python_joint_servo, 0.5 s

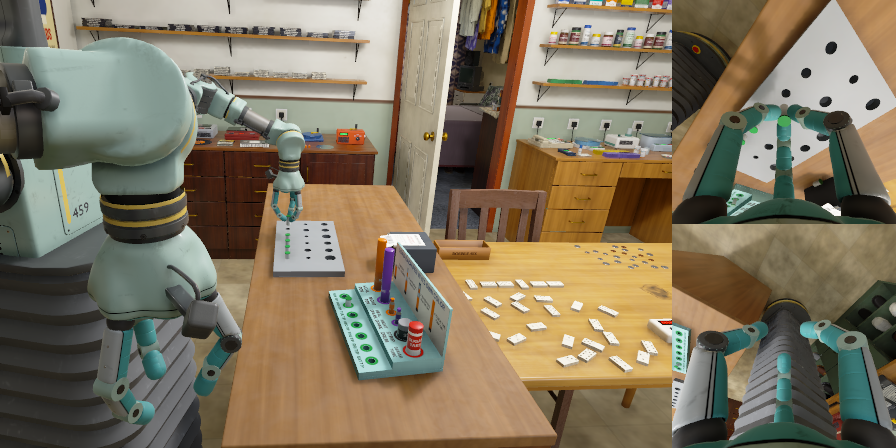R joints 134 61 -123 120 -103 104 1, 391 -320 303, 1 0 -100, -95 -32 -1, 43, tips 0 -29 147, 26 15 147, -25 15 146. L joints 67 102 -94 92 -107 75 56, 238 657 79, -1 0 -100, 5 100 0, 9, tips 0 13 146, 11 -6 145, -11 -6 145. Torso joints 477. Base. Camera 579 -617 592, -14 92 -37, 98 17 4
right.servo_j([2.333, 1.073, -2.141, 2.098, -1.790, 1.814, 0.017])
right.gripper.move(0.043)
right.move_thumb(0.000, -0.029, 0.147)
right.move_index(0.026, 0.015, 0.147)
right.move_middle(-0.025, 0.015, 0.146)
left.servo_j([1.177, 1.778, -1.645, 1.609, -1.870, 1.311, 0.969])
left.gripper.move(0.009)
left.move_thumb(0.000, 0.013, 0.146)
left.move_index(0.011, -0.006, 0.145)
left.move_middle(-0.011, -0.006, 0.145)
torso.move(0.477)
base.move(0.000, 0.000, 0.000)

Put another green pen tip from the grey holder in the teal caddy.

right.servo_j([2.332, 1.072, -2.141, 2.096, -1.789, 1.813, 0.016])
left.servo_j([1.238, 1.728, -1.453, 1.849, -2.065, 1.621, 1.097])
left.gripper.move(0.000)
left.move_thumb(0.000, 0.009, 0.143)
left.move_index(0.005, -0.003, 0.142)
left.move_middle(-0.005, -0.003, 0.142)
